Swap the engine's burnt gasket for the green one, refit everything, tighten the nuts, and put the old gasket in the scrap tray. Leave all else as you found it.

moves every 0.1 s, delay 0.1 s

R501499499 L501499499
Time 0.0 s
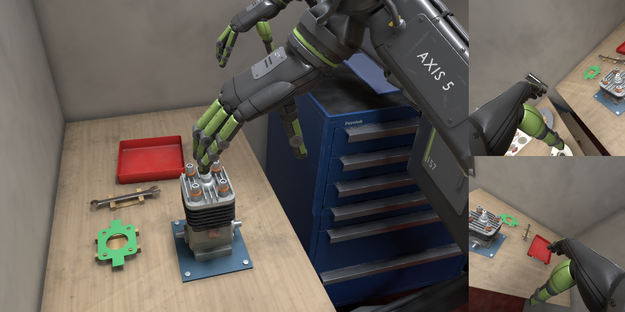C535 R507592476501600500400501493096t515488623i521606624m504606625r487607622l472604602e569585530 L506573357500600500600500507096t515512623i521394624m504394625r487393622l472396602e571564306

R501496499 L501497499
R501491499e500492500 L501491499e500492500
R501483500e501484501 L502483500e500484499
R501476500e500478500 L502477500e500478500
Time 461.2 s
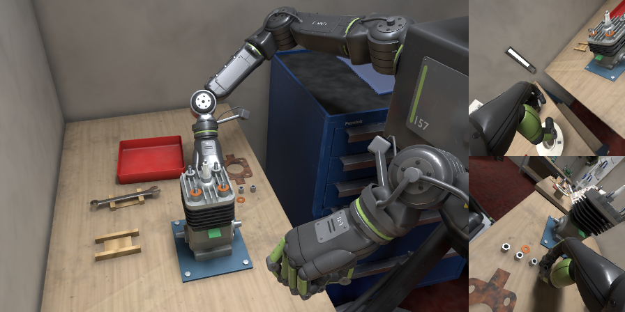C535 R486671455501599490514490402005t515535624i524553626m506557625r490540564l479539558e532589522 L526618342500600499600500499018t517477606i517430608m506456574r490460566l479461560e602570285

R501487500t501513496l501501498
R501479499500499500500r500500497l500500498
R500466496500494500500m499492497r500500497l500500498
R499453494500488500500
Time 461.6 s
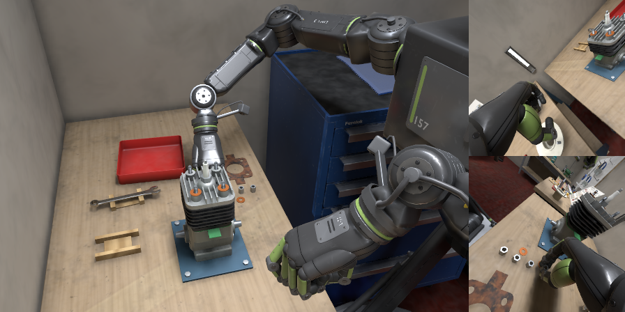C535 R486668455501599490515490402004t515536624i524553626m507558625r490540561l479540555e533587523 L526618342500600499600500499018t517477606i517430608m506456574r490460566l479461560e602570285

R499445491500483500500i498493497r500501497l500501498
R499442489500480500500e486487490
R498441489500479500500
R498440489501479500500m500494497r500501499l500501498
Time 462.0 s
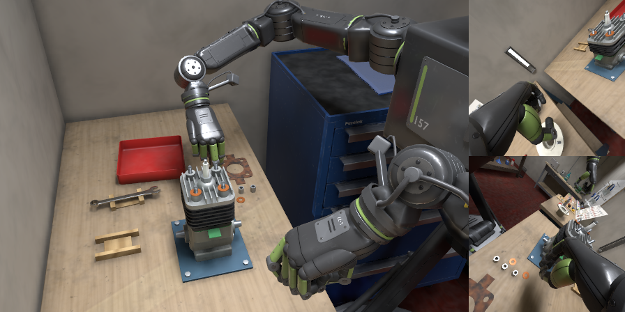C535 R486644451503599490538490408004t515535624i523552625m506557625r490541558l478541553e530583521 L526618342500600499600500499018t517477606i517430608m506456574r490460566l479461560e602570285

R498445484501479499500
R498452477500478499500
R496467463500475500500t502514496i499494498r499501499
R495480450500474500500e463489442
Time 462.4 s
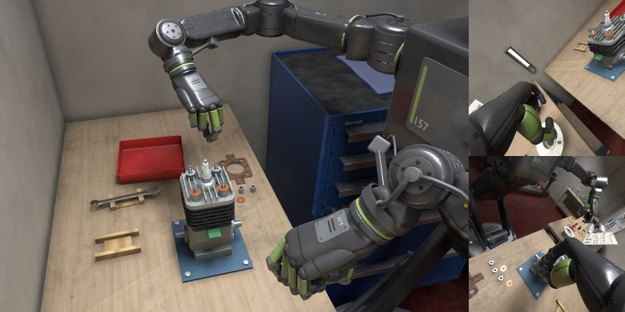C535 R485620444506599491566490425004t515535624i523552625m506557625r490542557l478542551e520578511 L526618342500600499600500499018t517477606i517430608m506456574r490460566l479461560e602570285

R494487442501473500500
R494488441501473500500
R495490443500474500500
R496494448500476501500
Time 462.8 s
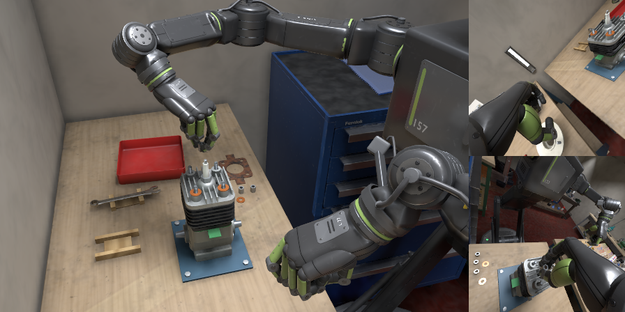C535 R482613420509599495590490458003t515536624i524553626m506557625r490542556l478542551e506574482 L525618342500600499600500499018t517477606i517430608m506456574r490460566l479461560e602570285

R498504464500483501500e496497443
R500513481500491500500
R500515494
R500514500
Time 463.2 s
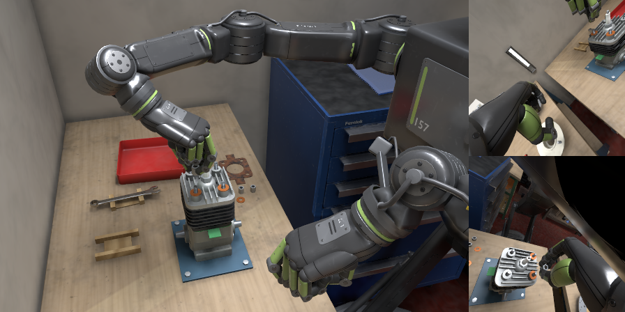C535 R481614403510600498598490483003t515536624i524553626m506557625r490542556l478542551e503573457 L526617342500600500600500499018t517477606i517430608m506456574r490460566l479461560e602570285

R500507502t502512496i498492497m500493497r500501500
hold
hold
R502499501500500501500
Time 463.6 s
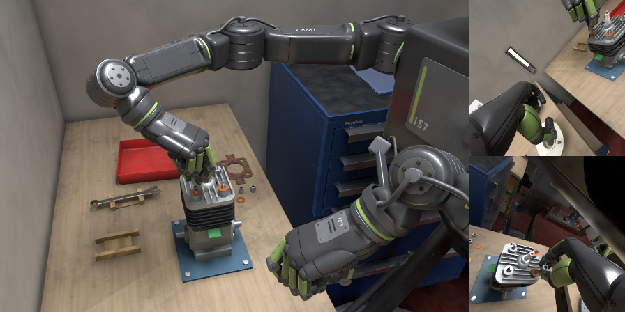C535 R481618403510600497598490484003t515536624i525553626m506557625r490543556l478542551e503575457 L526618342500600500600500499018t517477606i517430608m506456574r490460566l479461560e602570285

hold
R501501501
R500505502
R501507502
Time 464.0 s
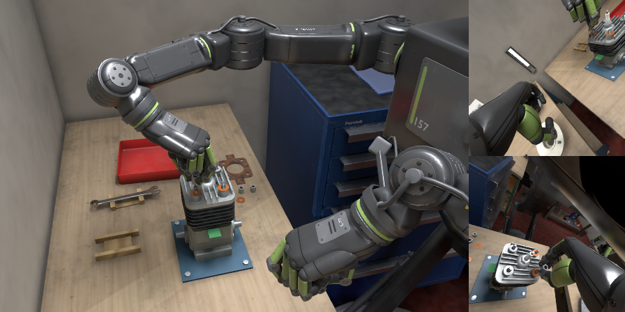C535 R481619403509600497598491483003t515536624i525552626m507557625r490543556l478542551e503575457 L526618342500600500600500499018t517477606i517430608m506456574r490460566l479461560e602570285

R501506502
R501504501
R501504500
R501503500
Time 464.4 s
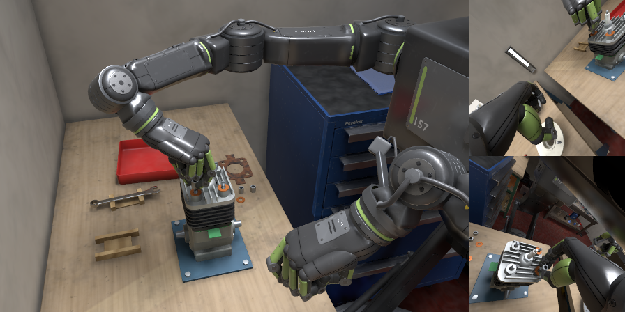C535 R481622403509600498598491483003t515536624i525552626m507557625r490543556l478542551e503577457 L526618342500600500600500499018t517477606i517430608m506456574r490460566l479461560e602570285

R502503500
R502503501
hold
hold
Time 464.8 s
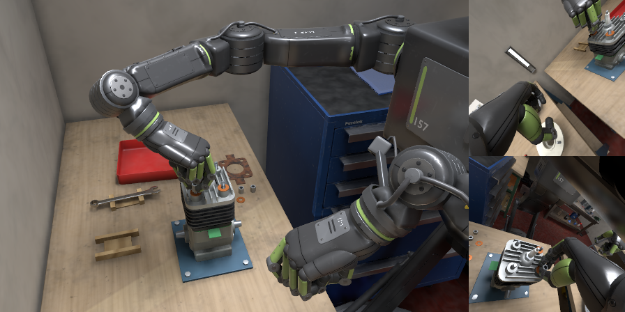C535 R481624403509600498598491483003t516536624i525552626m507556625r490543556l478542551e503578458 L526618342500600500600500499018t517477606i517430608m506456574r490460566l479461560e602570285

hold
R502500500500511501500
R502500500500524503500t502513495i497493497e499500530
R503500501502537505500
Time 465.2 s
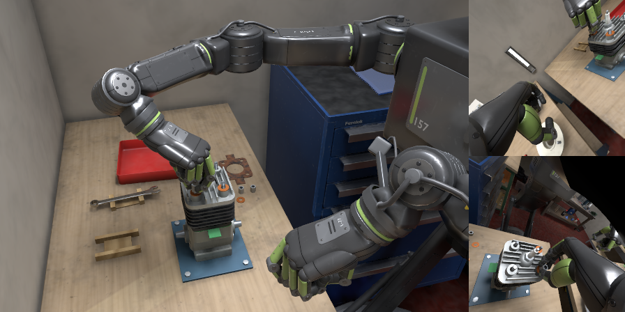C535 R481624403508600497597492477003t516536624i525552626m507556625r490543556l478542551e503578460 L526618342500600500600500499018t517477606i517430608m506456574r490460566l479461560e602570285

R503500500503548505500e507496553
R502500500503552505500
R502499500504553504500e513490546
R501500500504552502500
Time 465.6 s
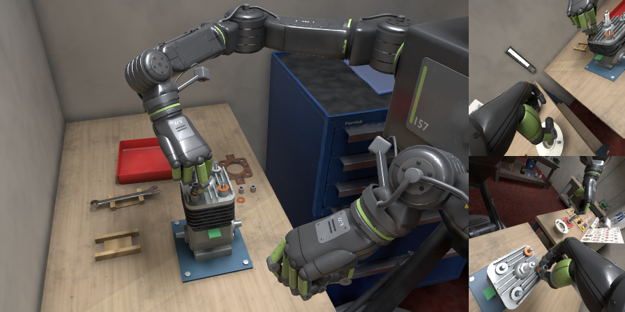C535 R481624403499600500554501416004t515535624i524552625m506556624r490543556l478542551e506576482 L526618342500600500600500499018t517477606i517430608m506456574r490460566l479461560e602570285

R501500500502550501500e512481527
R501499500501546500500
R501499500500542500500e508480511
R501500500500540500500
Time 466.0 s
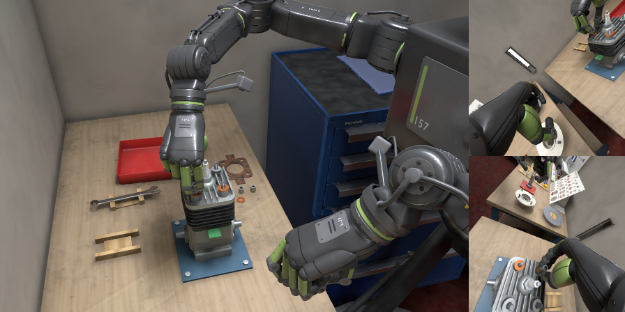C535 R481623403500600503485503401004t515535624i524552625m506556625r490543556l478542551e511569495 L526618342500600500600500499018t517477606i517430608m506456574r490460566l479461560e602570285

R501500500500538500500
R502500501499538500500e500495498
R502500501499539501500
R502500501499541502500
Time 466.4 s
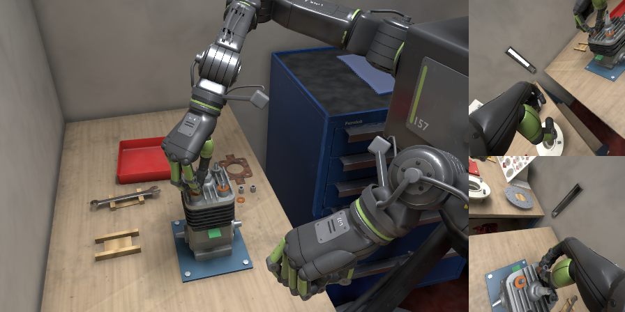C535 R481623403502600500434502425004t514536624i524552625m506557625r490543556l478542551e513563496 L526618342500600500600500499018t517477606i517430608m506456574r490460566l479461560e602570285

R502500500499543504500
R502500500499547505500t504514496
R502500500499551506500
R502500499500553507500e486496444
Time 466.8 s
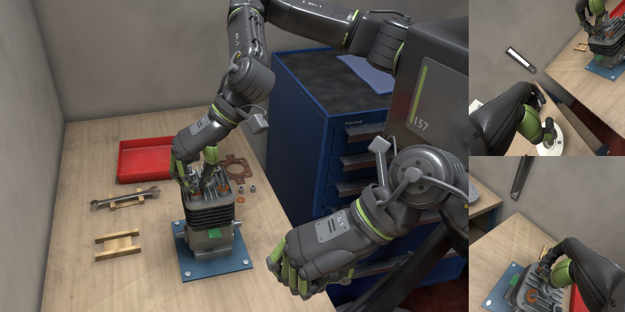C535 R481624403497600498402496483003t515536624i524552625m506557625r490543556l478542551e509562487 L526618342500600499600500499018t517477606i517430608m506456574r490460566l479461560e602570285

R501500499502553507500e490495436
R501500498504553506500e497487432
R501500499505553505500e506479429
R500500499506554504500e513479431
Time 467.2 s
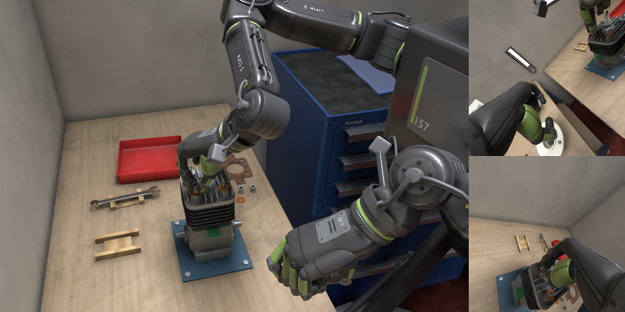C535 R481624403489599506420488558003t515537624i524553625m506557625r490543556l478542551e506558462 L526617342500600499600500499018t517477606i517430608m506456574r490460566l479461560e602570285

R500500499505553503500e512497441
R500499500504543502500t505512495
R500499500503531501500
R501499501502518500500t505511496m499491496
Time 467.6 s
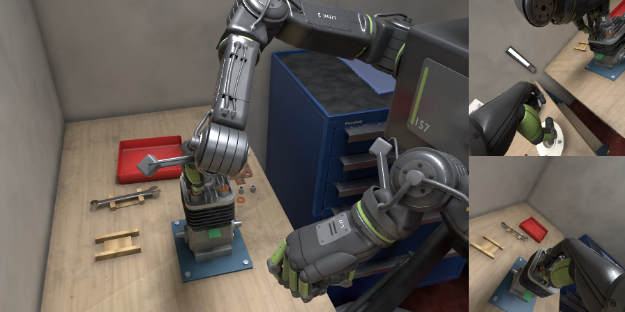C535 R481625402494598518476481595003t515537624i524553626m507558625r490543556l478542551e510556439 L526618342500600500600500499018t517477606i517430608m506456574r490460566l479461560e602570285

hold
R502499501500501500500
hold
Rt499512496m500495497
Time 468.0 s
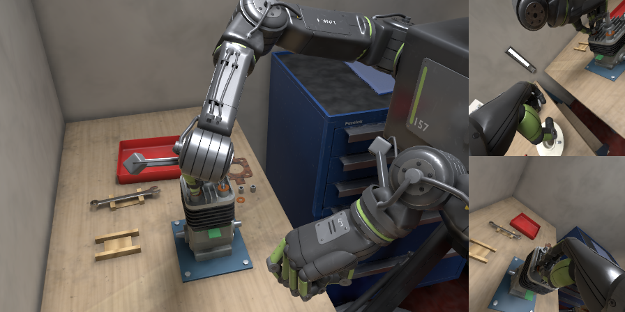C535 R481625403496598520486480597003t517537623i525554626m506556625r490543556l478542551e510558436 L526618342500600500600500499018t517477606i517430608m506456574r490460566l479461560e602570285

R501499501t499508497i498495497m500497498r500499501l500499501
R501499501500499500500t498500500i499502499m500502500r500498504l500499503
R502499502500498500500t499495501i500508500m501506500r500498508l501497506
R501499502500497500500t499493501i500507500m501506500r500499505l501499505
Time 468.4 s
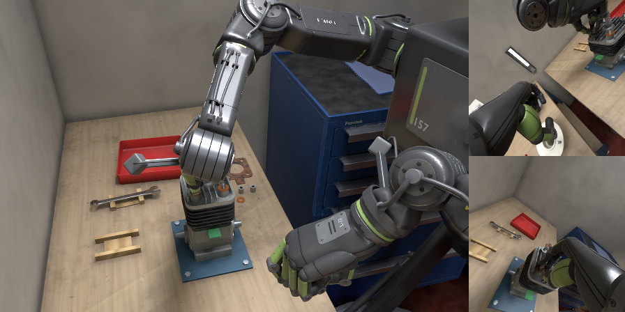C535 R481625402496598520485480597005t516537623i524556625m506558625r490541558l478541553e510558436 L526618342500600500600500499018t517477606i517430608m506456574r490460566l479461560e602570285

R501499502499488500500t499494501i500506500m501505500r500500503
R501499502498476499500i499503499r500500502l500500502
R501498503497462498500t500499500i499501500e500478526
R501498504496450497500m500499500r500500502l500500502
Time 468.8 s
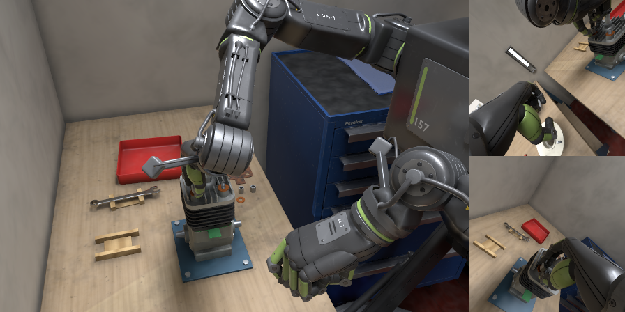C535 R481625402493598518467481592017t515531625i524563625m507563625r490541563l478540557e510555440 L526618342500600500600500499018t517477606i517430608m506456574r490460566l479461560e602570285

R502498504495445496500r500500502
R501499504495444494500e501488560
R500499503497444493500l501500501e504494563
R500499502499444492500
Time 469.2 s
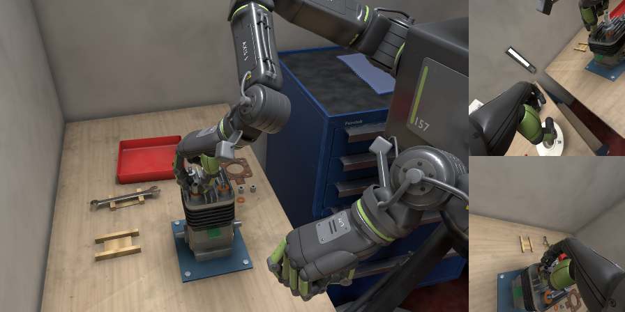C535 R481624403490599503409489540017t515531624i524563625m507562625r490541566l478540559e510547461 L526618342500600500600500499018t517477606i517430608m506456574r490460566l479461560e602570285

R500499501500446493500e509508558
R500499501501449494500
R500499501501455495500e509504530
R499499501501463497500
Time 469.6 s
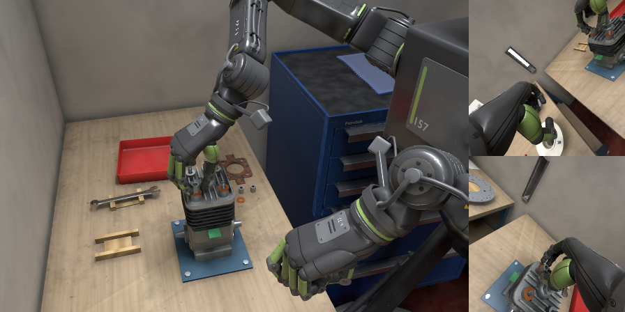C535 R481624403500600500412500452017t515531624i523563625m507562625r490541566l479539559e513549486 L526618342500600500600500499018t517477606i517430608m506456574r490460566l479461560e602570285

R499498500501467498500
R500499499502467498500e498516509
R500499499501467499500e495528511
R500500501501466500500e492538508
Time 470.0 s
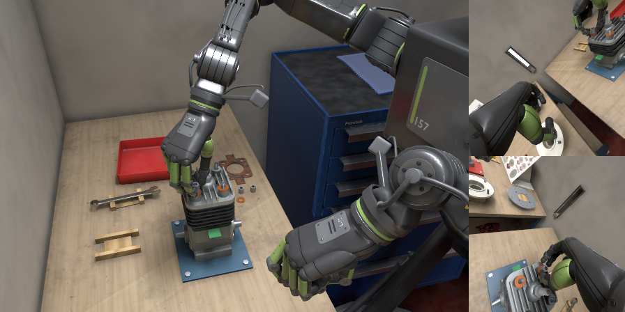C535 R481623403502600503447503415017t515531624i523563625m507562625r490541566l479539559e514552493 L526618342500600500600500499018t517477606i517430608m506456574r490460566l479461560e602570285

R500499502501465500500
R501499501500462500500
R502499500499459500500
R502499500498457500500
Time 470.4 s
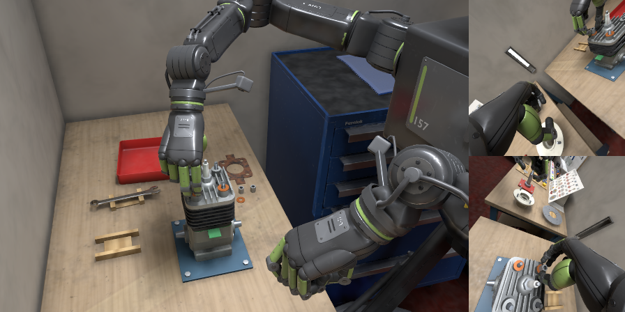C535 R480623403500600504491504400017t515531624i523563625m507562625r490541566l479539559e511565494 L526618342500600499600500499018t517477606i517430608m506456574r490460566l479461560e602570285

R501499501497452499500
R501499501496447498500
R501499500495444497500e485511448
R500499500496445496500
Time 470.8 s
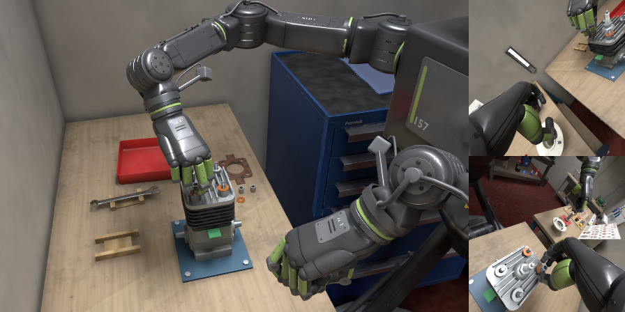C535 R481623403501600498567498426017t515530624i523563625m507562625r490541566l479539559e506574483 L526618342500600499600500499018t517477606i517430608m506456574r490460566l479461560e602570285

R500499500497455496500
R501499500499468496500
R501499501501483498500
R501499502501494500500
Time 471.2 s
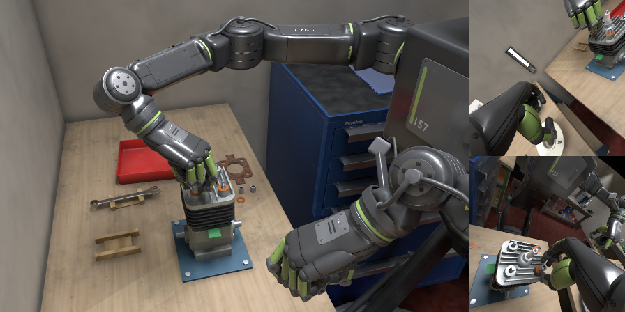C535 R481624403509600496597491477017t515531624i523563625m507562625r490541566l479539559e503577461 L526618342500600500600500499018t517477606i517430608m506456574r490460566l479461560e602570285

hold
hold
hold
hold
hold
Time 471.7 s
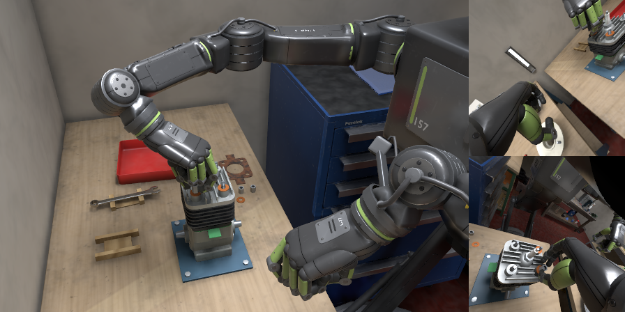C535 R481624403508600497597491479017t515531624i523563625m507562625r490541566l479539559e503577459 L526618342500600500600500499018t517477606i517430608m506456574r490460566l479461560e602570285

R501500501
hold
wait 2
R501499501500501500500t500505500i500495500m500496500
hold
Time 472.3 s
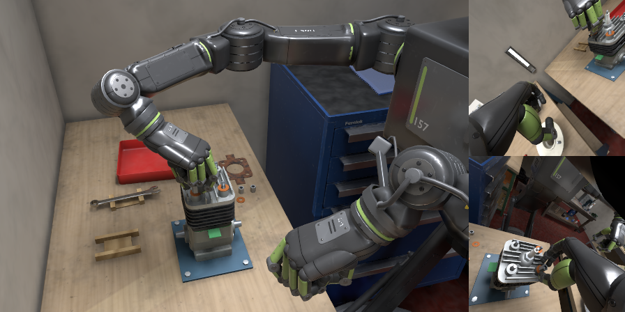C535 R481624403508600497597491479017t515531624i523563625m507562625r490541566l479539559e503577459 L526618342500600500600500499018t517477606i517430608m506456574r490460566l479461560e602570285

R501499501500501500500i500494500m500495500
R501499501500504501500t499500500i500494500m500495500e500496503
R502499501500513502500t500499500i500494500m500498500
R502499502501525503500t500504499i500498499
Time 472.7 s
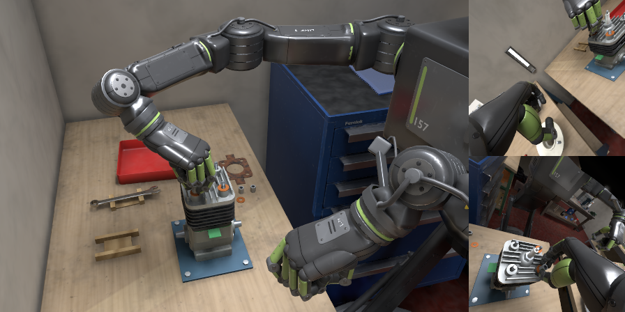C535 R481624403508600497597491477009t515534625i524558626m507558625r490541566l479539559e503576460 L526618342500600500600500499018t517477606i517430608m506456574r490460566l479461560e602570285

R501499502502539505500t501511497i499497498m499498498r500500498l500500498
R501499501504550506500t502516495i498496497m499495497r500500497e509490552
R502499500504555504500i498494497m499494497l501500497
R502498500503554503500i498492498r500500497
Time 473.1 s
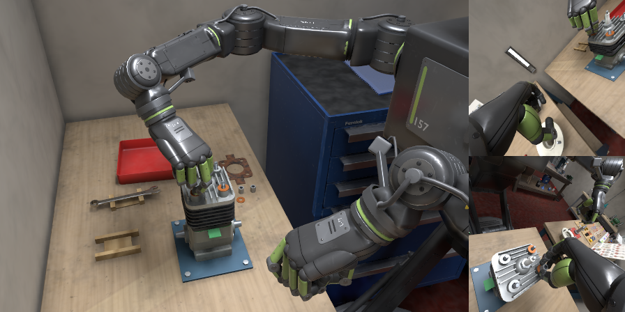C535 R480624403501600498577498436006t515536624i524556626m506557625r490541565l479540558e505574479 L526618342500600500600500499018t517477606i517430608m506456574r490460566l479461560e602570285

R501498499502549502500i499492498r500500497l501501498e513485531
R501498499501544501500l500500498e511479520
R501499499501542500500t502513496i498492497r500500497l500500498e510474512
R501499500500539500500
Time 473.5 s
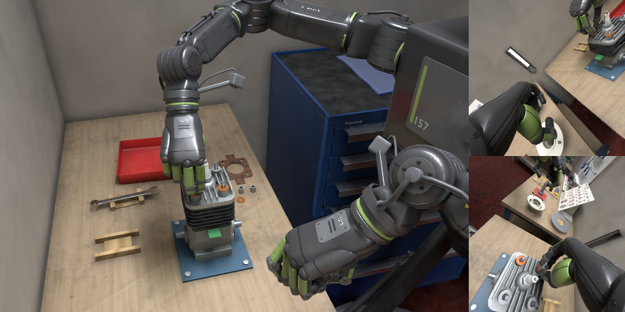C535 R480624404499600504502504400004t515537624i524556626m506556624r490541561l479540555e511567494 L526618342500600500600500499018t517477606i517430608m506456574r490460566l479461560e602570285

R500498500499536500500i498493497r500501497l500501498
R500498500499535500500
R501499500499536501500e499500499
R500499500498538502500r500501498l500501498e495509495
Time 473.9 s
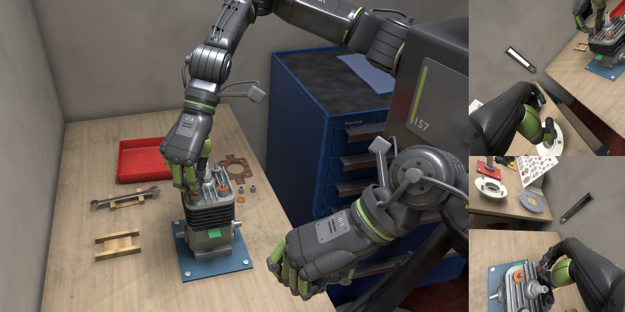C535 R481624404502600503449503414004t515536624i524556625m506556624r490541558l479541553e514558495 L526618342500600500600500499018t517477606i517430608m506456574r490460566l479461560e602570285

R500498501498539502500
R501498501498542504500
R501499500498546505500r500501499
R501499500499550506500e487492454
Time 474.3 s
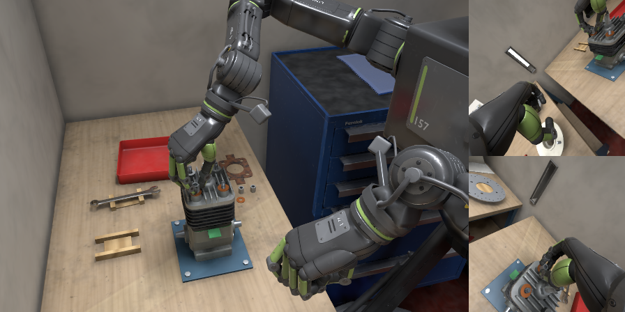C535 R481624404500600499410499457004t515537624i524556625m506555624r490542557l478542551e511559490 L526618342500600500600500499018t517477606i517430608m506456574r490460566l479461560e602570285

R501499500500554507500
R500499499501556508500e490498435
R500499499503557507500e497494431
R500499500505557506500e506486429
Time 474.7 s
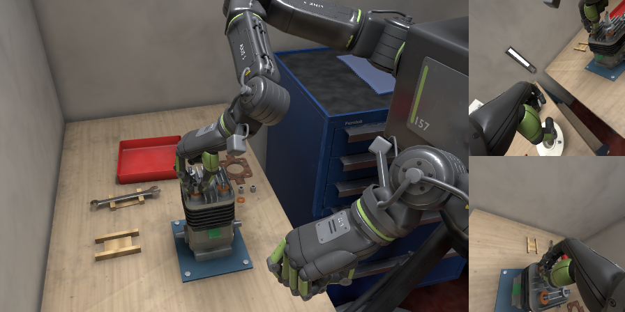C535 R481624403491600502407490534004t515536624i524555625m506555624r490543556l478542551e506557468 L526618342500600500600500499018t517477606i517430608m506456574r490460566l479461560e602570285

R499499500506557505500e509495435
R499499500504550503500
R500499501503538501500e506510467
R500499502501523500500e506502478
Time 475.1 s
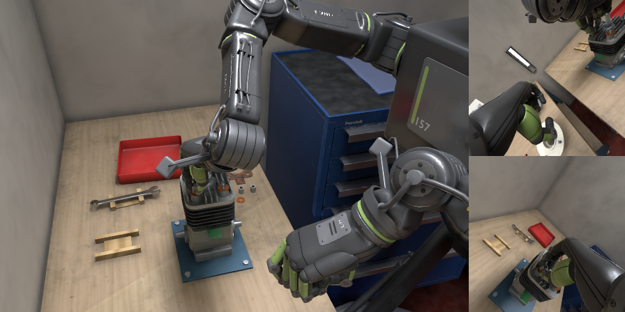C535 R481625403491598517462481590004t514537624i524555625m506556625r490543556l478542551e509556442 L526618341500600500600500499018t517477606i517430608m506456574r490460566l479461560e602570285

R501499502500510500500
hold
hold
Rt503512496
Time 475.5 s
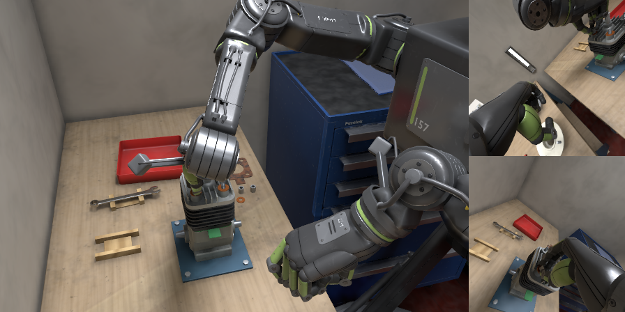C535 R481625403495598519482480596004t514537624i524555625m506556625r490543556l478542551e510557437 L526618342500600500600500499018t517477606i517430608m506456574r490460566l479461560e602570285

R501499502500499499500t502506498i499497499m500498499
Rt500499500i500501500m500501500
R501499502500499500500t500498500i500502500m500503500
R501499502499496500500t500496500i500504500m500504500
